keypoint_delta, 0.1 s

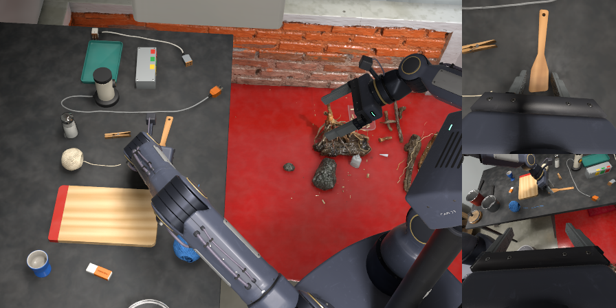R 270 1207 904, -77 63 -8, 4 17 99, 110. L -149 1493 971, 9 87 49, 99 0 -17, 51. Camera 2309, 3 83 55, 100 -3 0

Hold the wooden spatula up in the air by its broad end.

R500500500 L500506499504501500495500501
